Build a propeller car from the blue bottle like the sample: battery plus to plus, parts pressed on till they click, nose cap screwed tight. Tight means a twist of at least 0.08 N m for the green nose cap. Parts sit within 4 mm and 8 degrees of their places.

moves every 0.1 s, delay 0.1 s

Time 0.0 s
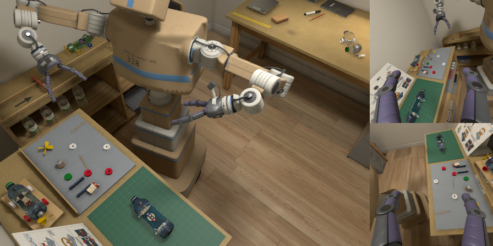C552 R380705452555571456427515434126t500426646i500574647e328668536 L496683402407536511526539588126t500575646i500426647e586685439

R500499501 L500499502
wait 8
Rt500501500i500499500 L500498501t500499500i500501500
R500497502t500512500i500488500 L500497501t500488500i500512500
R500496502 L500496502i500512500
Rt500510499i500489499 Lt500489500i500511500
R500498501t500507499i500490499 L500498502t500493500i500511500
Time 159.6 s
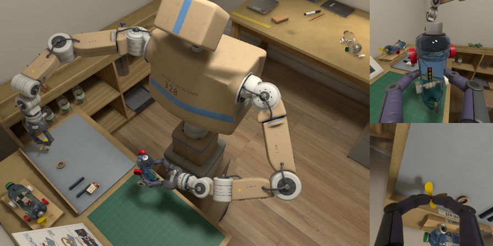C552 R344757418493597477596500472002t500490629i500509630e380673476 L463741378411521540540496592045t500533646i500472646e581712350

R533464490501495500500t500503499i500496498
R545465487501492499500i500495498e502480501
R551465484501491499500t500504498i500494497e504478495
R552465484501491499500i500493496e506474492
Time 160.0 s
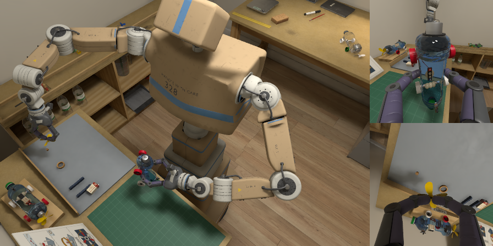C552 R357742414495597477598500480002t500490630i500509630e380666479 L463741378411521540540496592045t500533646i500472646e581712350

R553466484501491500500t500505497e508472489
R553466484501491500500i500492495e511469485
R554466484501490499500e513469483
R553466484501490499500t500506497i500491495e516469481
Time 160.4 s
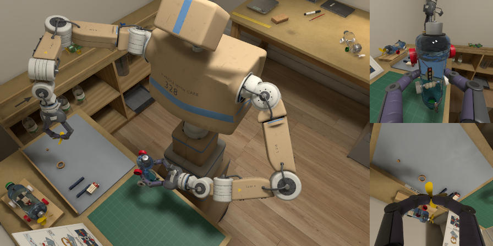C552 R378729407497597477600501492002t500490630i500509630e383655476 L463741378411521540540496592045t500533646i500472646e581712350

R551468484500491499500e518471481
R550469485500491499500e518475481
R550472485500491499500e518480479
R553475484500491499500
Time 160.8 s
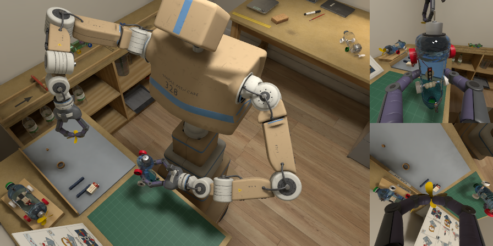C552 R398716400501597477600501505002t500491630i500509631e389643470 L463741378411521540540496592045t500533646i500472646e581712350

R556480483500490499500t500505497
R557483483500490499500t500504497i500492496
R559485482500490499500i500493496
R558485482499490499500t500502498i500496497
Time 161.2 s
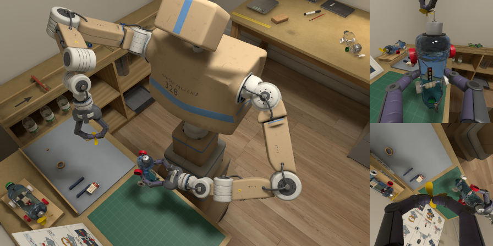C552 R421709392504597478598500519002t500490630i500509631e397636460 L463741378411521540540496592045t500533646i500472646e581712350

R557486483499490499500e531489473
R555488484499490499500e533490475
R552492485499490499500i500496498e532494475
R548496486499491499500e530498477
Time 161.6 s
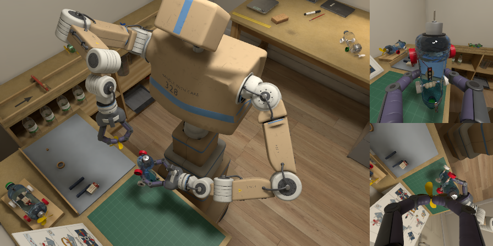C552 R444704384507597478595500533002t500490630i500508630e410631448 L463741378411521540540496592045t500533646i500472646e581712350

R542500488499493499500
R536502490499494499500
R526506493499495499500
R516510496500497500500
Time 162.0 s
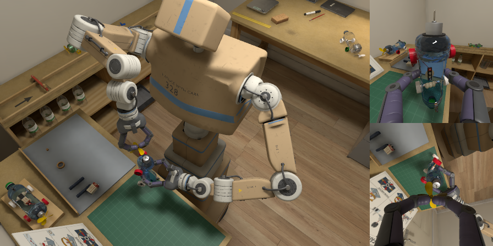C552 R461704378510597479591500542002t500490630i500508630e422631440 L463741377411521540540496592045t500533646i500472646e581712350

R507512499
R502511501
R500506502499499499500
hold
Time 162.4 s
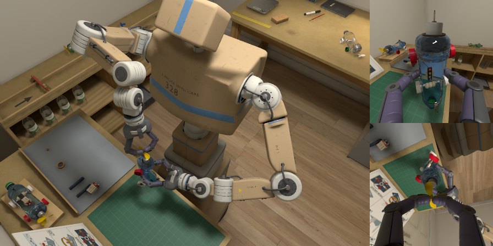C552 R464709377511597479590500544002t500490630i500508630e424634436 L463741377411521540540496592045t500533646i500472646e581712350

hold
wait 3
R499499502
hold
hold
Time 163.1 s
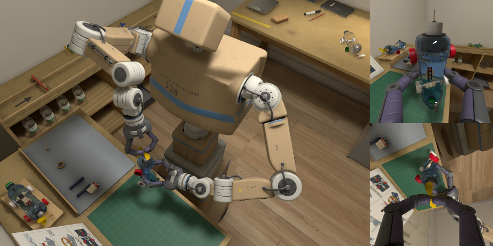C552 R464709377511597479590499544002t500490630i500508630e423634436 L463741377411521540540496592045t500533646i500472646e581712350

hold
hold
hold
R498499503
R497499503
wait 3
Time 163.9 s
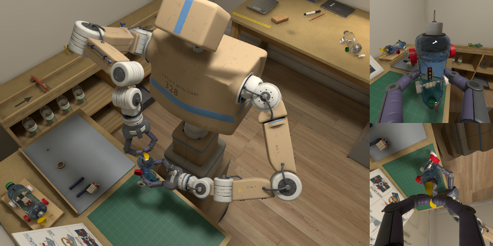C552 R463710378511597479590499544002t500490630i500508630e422634436 L463741377411521540540496592045t500533646i500472646e581712350

R500501503504500502500
R500502504507500503500
R501502504507501503500
R500501504505500502500
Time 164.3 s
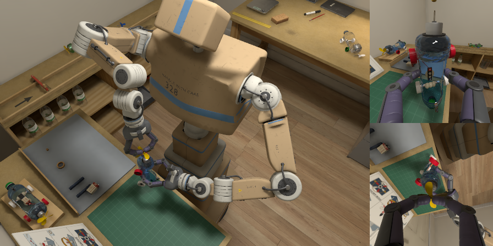C552 R463710378509598485590499544002t500490630i500508630e426634435 L463741377411521540540496592045t500533646i500472646e581712350

hold
R500499503501500500500
R500499502
hold
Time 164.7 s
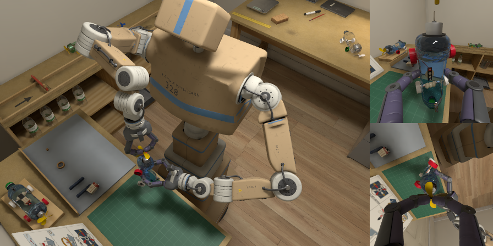C552 R463711379508599488590498544002t500490630i500508630e428634434 L463741377411521540540496592045t500533646i500472646e581712350

hold
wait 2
R500500502
R501501501
R501501500500500501500
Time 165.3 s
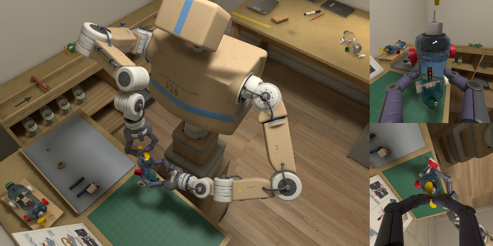C552 R463711379508599488590498544002t500490630i500508630e429634434 L463741377411521540540496592045t500533646i500472646e581712350

R501501500
R501501500
R501501500
R500501500
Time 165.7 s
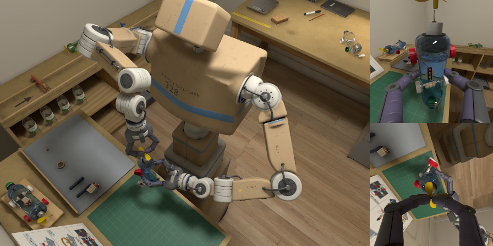C552 R464712378507599489590499544002t500490630i500508630e430634433 L463741377411521540540496592045t500533646i500472646e581712350

R500501501
R500501501
R500501502
R500501502
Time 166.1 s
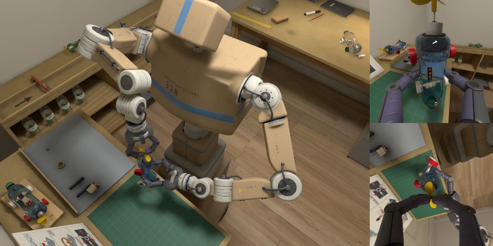C552 R464713378507599489590499544002t500490630i500508630e430635432 L463741377411521540540496592045t500533646i500472646e581712350

hold
hold
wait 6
R499501502499500500500t500504497i500493496
R499502502t500506497i500491495
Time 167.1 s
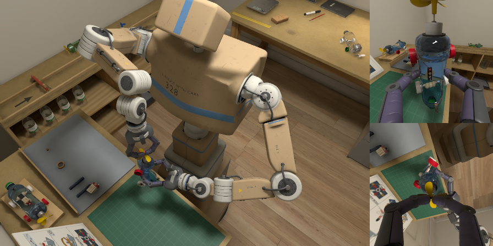C552 R464713378507599489590499544002t500490630i500508630e430635432 L463741377411521540540496592045t500533646i500472646e581712350

R500504502
R500505502
R500507503
R499509504t500507496i500489494
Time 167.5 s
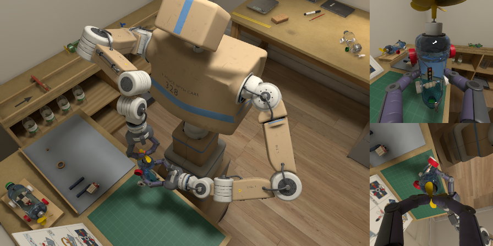C552 R464715378507599488590499544002t500490630i500509630e429636432 L463741377411521540540496592045t500533646i500472646e581712350

R499511504t500508496i500487493
R499513503t500509495i500485492
R499514503t500510495i500483491
R498515504t500511494i500481490
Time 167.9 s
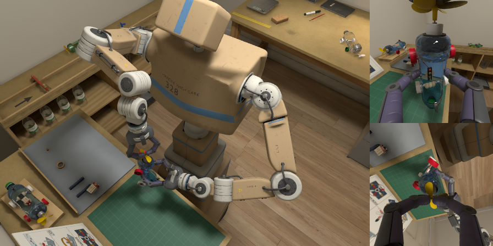C552 R464716378507599487590500544002t500490628i500509629e428637432 L463741378411521540540496592045t500533646i500472646e581712350

Rt500512495
R498514504
hold
hold
R499511503t500511496i500482492
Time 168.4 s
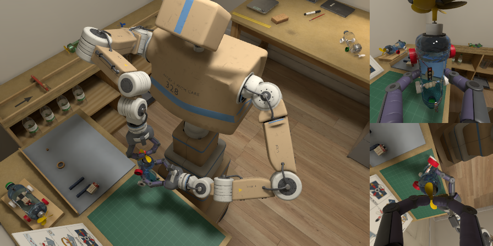C552 R464716378507599486590500544003t500490626i500510627e428637432 L463741378411521540540496592045t500533646i500472646e580712350

R499508503t500510497i500484494
R499504503t500509498i500485495
R499500502t500508498i500487495
R499498502i500488495
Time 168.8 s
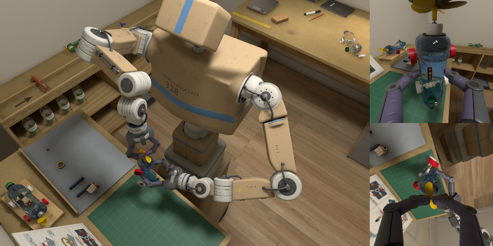C552 R464716378507599487590500544002t500490628i500509629e429637432 L463741378411521540540496592045t500533646i500472646e580712350

R500496502 L500499501
R500495502
R500495502t500506497i500490495
R500496502t500505497i500492496
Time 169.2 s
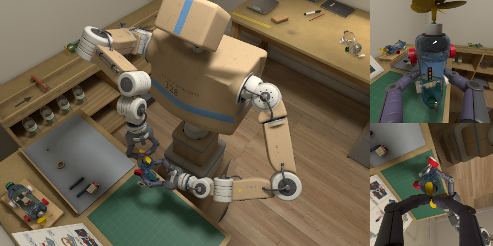C552 R464715378507599488590499544000t500492629i500507629e429636432 L463741377411521540540496592045t500533646i500472646e581712350

Rt500502500i500496499
Rt500503499i500495498
Rt500504498i500494497
Rt500505497i500492496
Rt500505497
Rt500505497
Rt500503499i500496498
Rt500501500i500499500
R499494503t500496501i500504501
R498488504t500487501i500515501
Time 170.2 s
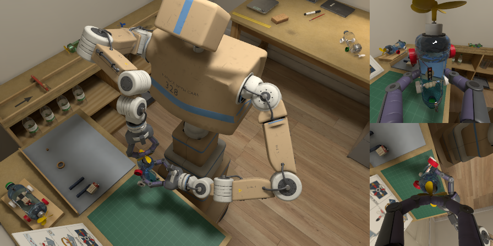C552 R464714378507599488590499544000t500493629i500505629e429636432 L463741377411521540540496592045t500533646i500472646e581712350

R491483509t500479502i500522501 L500498502
R481481514t500481500i500520500 L500497501
R471489517500503500500i500513500e478490519 L499492501
R464500517499508501500t500496499e475493519 L499486501499500500500
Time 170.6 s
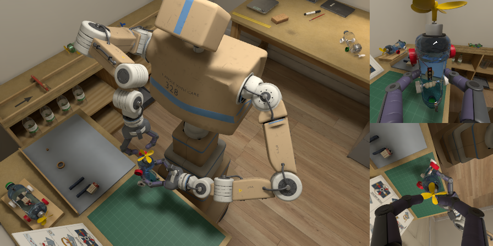C552 R461708380507599488590499544034t500474631i500524631e426633436 L463741377411521540540496592045t500533646i500472646e581712350

R461516510498514502500i500502500e475504511 L501482499492501500500
R463528502498520502500t500501500 L504483496482502500500
R464537496497524502500 L507489491471503499500
R464540494496525502500 L510496488461506498500
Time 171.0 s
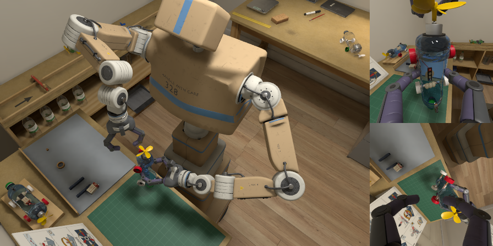C552 R446714384503599485596502527043t500470630i500529631e416633441 L464736376411526538541506591045t500533646i500472646e582708347

R464540494495525502500 L511500486456509496500
R465540495495524502500 L511502487455511495500
R469538495494522501500 L510503487456514493500
R473536496494520501500 L510503486456516491500
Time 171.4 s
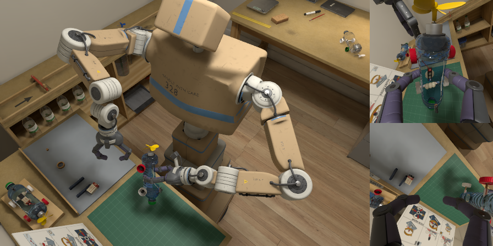C552 R431730381494598480600505492042t500470630i500529631e408644439 L468736370416547526551553568045t500533646i500472646e582698343

R475534496495518501500 L510502486458518490500e480469490
R475533496495517501500 L509502487461519489500e478470491
R474534496494517500500 L509504487464521487500e474470493
R474535496493518500500 L510505487464523485500
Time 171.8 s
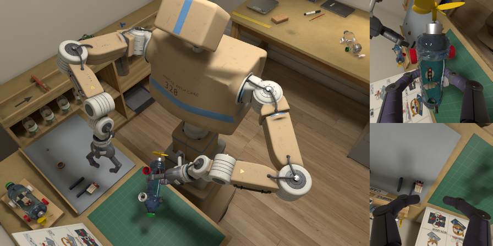C552 R421744379488596477595504469042t500471630i500529631e404655438 L472738364426566512567571521045t500533646i500472646e575686339

R477531497494516500500 L510508486464525483500
R483522498495512500500 L510511487466527481500
R490513499497507500500 L510513486468529479500
R496504500 L510514486470530477500
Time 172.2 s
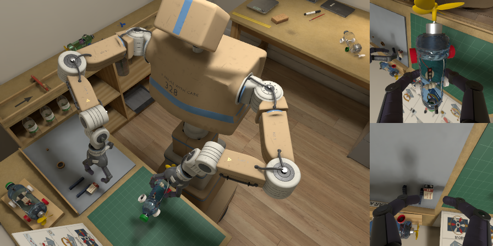C552 R411757377482595473585501447042t500471630i500529631e401665438 L476742358442581497577553464045t500533646i500472646e563676338

L510514487473530476500
R501498501 L510514487475532474500e456477512
L509515487479530474500e457478515
L509515488482527476500e459479518
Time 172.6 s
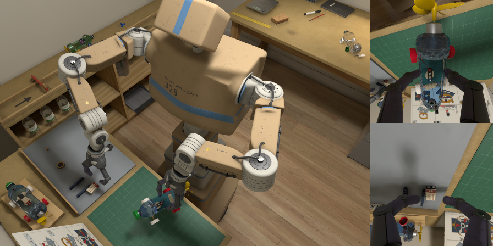C552 R409759377481594472583500444042t500471630i500529631e401666438 L481749350468592478554499416045t500533646i500472646e547668342

L507517492488520481500e467492515
L504517496493511489500e480501509
L503518499497505495500
L502515500
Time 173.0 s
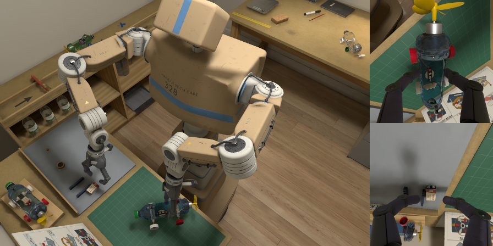C552 R409759377481594472583500444042t500471630i500529631e401666438 L484757346484593468524472407045t500533646i500472646e535663347

L501511501
L501507501
L501503501
hold
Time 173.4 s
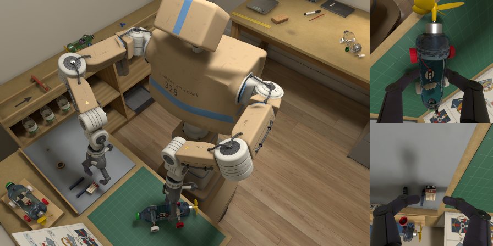C552 R409759377481594472583500444042t500471630i500529631e401666438 L484762345485593467522471407045t500533646i500472646e533667348

hold
hold
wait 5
R502498501 Lt500483495i500522494
R502498500
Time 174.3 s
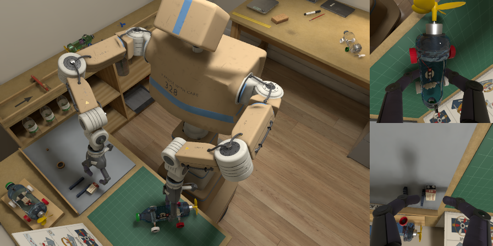C552 R409760377481594472583500444042t500471630i500529631e400666438 L484762345485593467523471407045t500533646i500472646e533667348

R502498500
hold
Li500524493
Lt500487496i500521494
R500503501 Lt500494499i500509498
R498508500 Lt500501500i500499500
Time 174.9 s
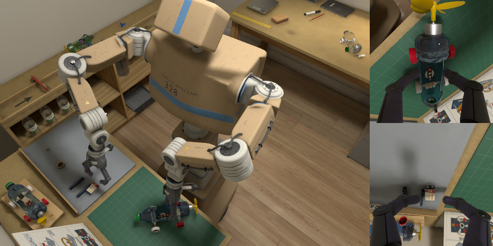C552 R409759377481594472583500444042t500471630i500529631e401666438 L484762345485593467523471407044t500532645i500471647e533667348

R497513498 Lt500502500i500497500
R497516498500499500500 Lt500504500i500496500
R497516498 Lt500514500i500484500
R497514498499499500500 Lt500520500i500480499
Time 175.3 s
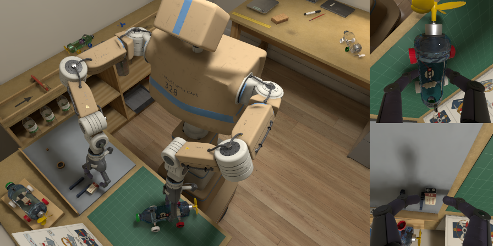C552 R408765376481594472583500444042t500471630i500529631e401670437 L484762345485593467523471407052t500536645i500467647e533667348

R498510498 Lt500513500i500486499
R499508498 L501499500t500503500
L501499499i500499500
R501500500
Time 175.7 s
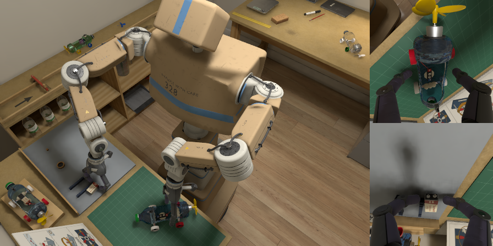C552 R407770375481594471584500445042t500471630i500529631e401674436 L484762345485593467523471407085t500552646i500451646e533667348

L501498500
hold
hold
hold
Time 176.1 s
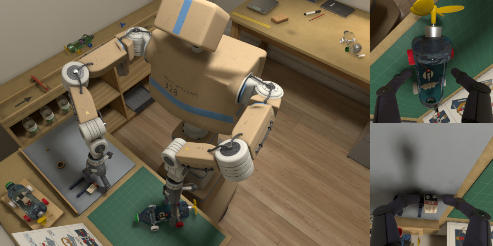C552 R407770374481594471584500445042t500471630i500529631e402674436 L484762345485593467523471407083t500550646i500450646e534667347

hold
hold
Rt500506500i500495500 L502493503
L504487505
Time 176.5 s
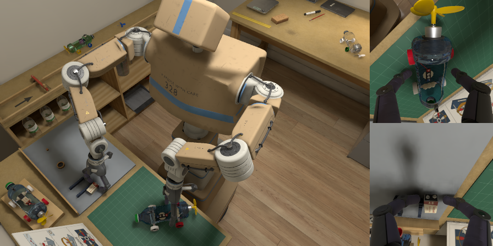C552 R407770374481594471584500445042t500471630i500529631e401674436 L484762345485593467523471407083t500550646i500450646e534667347

Ri500495500 L505479507
Rt500502500i500495500 L505475508
Rt500502500i500495500 L504472508501500500500
Rt500499500i500495500 L504471507e504475504
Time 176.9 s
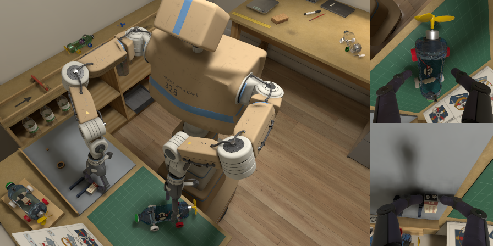C552 R407770374481594471584500445032t500476630i500524631e401674436 L485757346485593467523471407083t500550646i500450646e535662348

Rt500497500i500495500 L503472505e503471507
Ri500495500 L502475504e502476507
Ri500495500 L501485503
Ri500495500 L501493501
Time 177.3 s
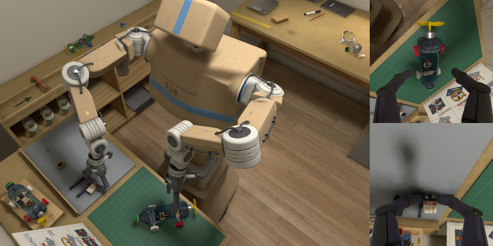C552 R407770374481594471584500445027t500474630i500518631e402674436 L486745349485593468523471407083t500550646i500450646e537652350

Ri500498500
Rt500506498i500495497
Rt500512496i500488493
Rt500515493i500482488
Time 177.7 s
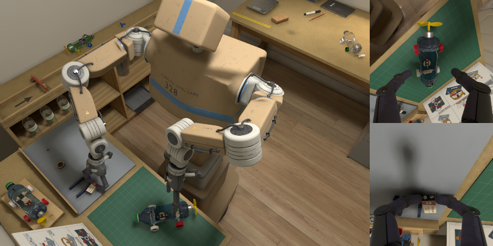C552 R407770374481594471584500445024t500474630i500515631e402674436 L486743349485593468523472407083t500550646i500450646e537651350

hold
Rt500514494i500480488
hold
hold
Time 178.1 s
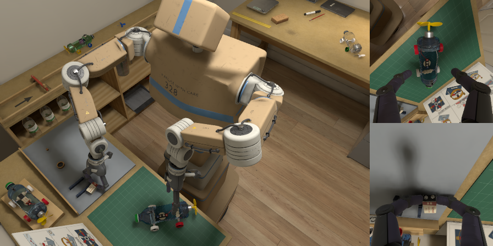C552 R407770374481594471584500445021t500478630i500515630e402674436 L486743349485593468523472407083t500550646i500450646e537651350

hold
R502497501
R502495500
R503490500
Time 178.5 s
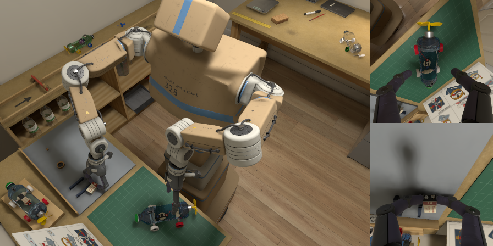C552 R407770374481594471584500445021t500478630i500516631e401674436 L486743349485593468523472407083t500550646i500450646e537651350

R503486500
R502484500
R501487501
R501492501
